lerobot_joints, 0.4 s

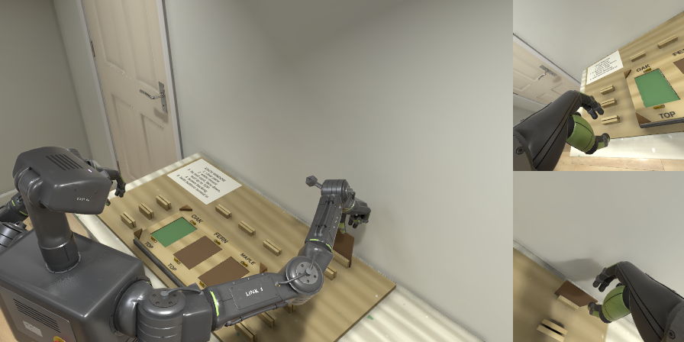R joints 75 36 -55 50 47 -68 28, 695 -391 1020, 0 0 -100, 95 -32 0, 28, tips 15 25 124, 23 69 125, 6 68 125, -10 41 66, -22 39 59. L joints 31 56 -12 120 52 -92 31, 465 328 1040, 1 1 -100, -100 1 -1, 36, tips 15 -21 124, 24 -73 125, 6 -72 125, -10 -41 66, -21 -39 60. Torso joints 467. Base. Camera -389 -662 1977, 72 39 -57, 47 -89 -2
{"right_j1.pos": 75.0, "right_j2.pos": 36.1, "right_j3.pos": -54.9, "right_j4.pos": 50.3, "right_j5.pos": 46.8, "right_j6.pos": -68.4, "right_j7.pos": 28.2, "right_grip.pos": 29, "right_thumb_x.pos": 15.3, "right_thumb_y.pos": 25.4, "right_thumb_z.pos": 124.4, "right_index_x.pos": 23.4, "right_index_y.pos": 69.1, "right_index_z.pos": 125.2, "right_middle_x.pos": 5.9, "right_middle_y.pos": 68.3, "right_middle_z.pos": 125.2, "right_ring_x.pos": -9.8, "right_ring_y.pos": 40.8, "right_ring_z.pos": 66.1, "right_little_x.pos": -21.6, "right_little_y.pos": 39.0, "right_little_z.pos": 59.4, "left_j1.pos": 30.7, "left_j2.pos": 56.3, "left_j3.pos": -11.8, "left_j4.pos": 120.3, "left_j5.pos": 51.5, "left_j6.pos": -91.8, "left_j7.pos": 30.5, "left_grip.pos": 38, "left_thumb_x.pos": 14.8, "left_thumb_y.pos": -21.4, "left_thumb_z.pos": 124.2, "left_index_x.pos": 24.3, "left_index_y.pos": -72.7, "left_index_z.pos": 125.3, "left_middle_x.pos": 5.8, "left_middle_y.pos": -72.2, "left_middle_z.pos": 125.0, "left_ring_x.pos": -9.7, "left_ring_y.pos": -40.6, "left_ring_z.pos": 65.8, "left_little_x.pos": -21.1, "left_little_y.pos": -38.8, "left_little_z.pos": 59.8, "t1.pos": 467.1, "forward.pos": 0.0, "left.pos": 0.0, "turn_left.pos": 0.0}

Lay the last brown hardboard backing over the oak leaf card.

{"right_j1.pos": 72.7, "right_j2.pos": 34.7, "right_j3.pos": -55.0, "right_j4.pos": 47.6, "right_j5.pos": 45.4, "right_j6.pos": -65.1, "right_j7.pos": 29.4, "right_grip.pos": 17, "right_thumb_x.pos": 15.4, "right_thumb_y.pos": 31.4, "right_thumb_z.pos": 124.4, "right_index_x.pos": 23.4, "right_index_y.pos": 62.6, "right_index_z.pos": 125.2, "right_middle_x.pos": 5.9, "right_middle_y.pos": 60.7, "right_middle_z.pos": 125.3, "right_ring_x.pos": -9.8, "right_ring_y.pos": 40.7, "right_ring_z.pos": 65.7, "right_little_x.pos": -21.4, "right_little_y.pos": 39.1, "right_little_z.pos": 59.4, "left_j1.pos": 30.6, "left_j2.pos": 56.3, "left_j3.pos": -11.8, "left_j4.pos": 120.3, "left_j5.pos": 51.6, "left_j6.pos": -91.8, "left_j7.pos": 30.5, "left_grip.pos": 38, "left_thumb_x.pos": 14.7, "left_thumb_y.pos": -21.5, "left_thumb_z.pos": 124.2, "left_index_x.pos": 24.2, "left_index_y.pos": -73.0, "left_index_z.pos": 125.3, "left_middle_x.pos": 5.7, "left_middle_y.pos": -71.5, "left_middle_z.pos": 124.9, "left_ring_x.pos": -9.8, "left_ring_y.pos": -40.6, "left_ring_z.pos": 65.5, "left_little_x.pos": -20.8, "left_little_y.pos": -38.7, "left_little_z.pos": 59.8, "t1.pos": 467.1, "forward.pos": 0.0, "left.pos": 0.1, "turn_left.pos": 0.0}
